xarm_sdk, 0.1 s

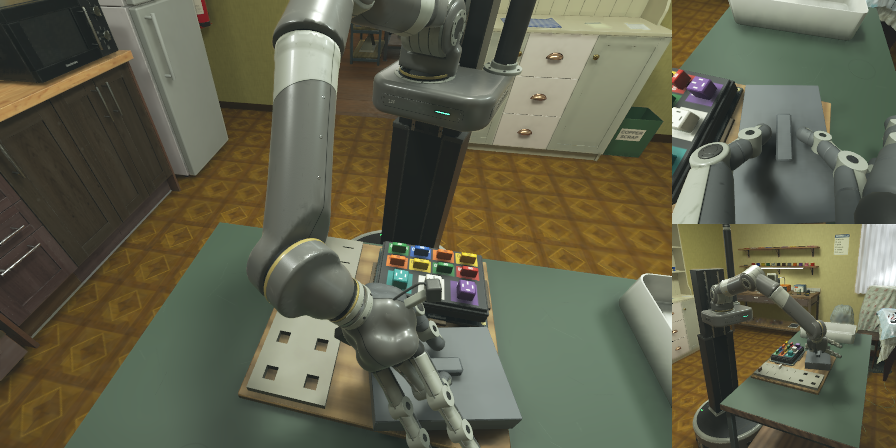R 625 279 92, -35 61 -71, 87 50 1, 33, tips 0 -29 176, 30 125 156, 0 27 178, -30 125 157. Base. Camera 898 282 580, -61 -41 -68, -54 84 -1
arm.set_servo_cartesian([625.1, 278.8, 92.0, 179.3, -44.9, 120.5])
arm.set_gripper_position(184)
arm.move_thumb(0.0, -29.1, 175.9)
arm.move_index(30.3, 125.0, 156.3)
arm.move_middle(0.0, 27.2, 177.8)
arm.move_ring(-30.3, 125.2, 156.6)
base.move(0.0, 0.0, 0.0)

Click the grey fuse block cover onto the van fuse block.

arm.set_servo_cartesian([625.7, 278.5, 82.0, 179.1, -44.9, 120.6])
arm.set_gripper_position(185)
arm.move_thumb(0.0, -29.3, 175.8)
arm.move_index(30.3, 124.9, 156.4)
arm.move_middle(0.0, 26.7, 177.8)
arm.move_ring(-30.3, 125.0, 156.8)
